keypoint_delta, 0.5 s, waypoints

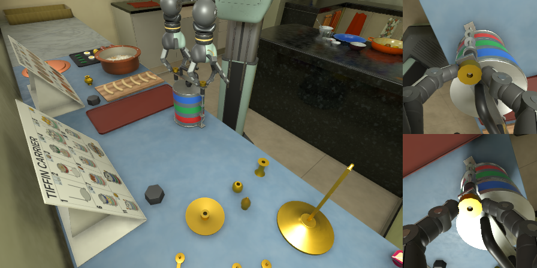R -103 374 840, 0 100 0, 96 0 29, 21, tips 0 -20 145, 23 91 137, 0 19 146, -23 88 141. L 13 375 721, 0 100 1, -96 0 -29, 21, tips 0 20 144, 23 -91 139, 0 -19 146, -23 -91 139. Base. Camera 1456, 1 67 75, 100 -2 0

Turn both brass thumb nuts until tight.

R500500500513500515488500487t500509497i500490506m500486495r500501499 L499499499514500515489500487t500493498i500502502m500514495r500507504 B500500500
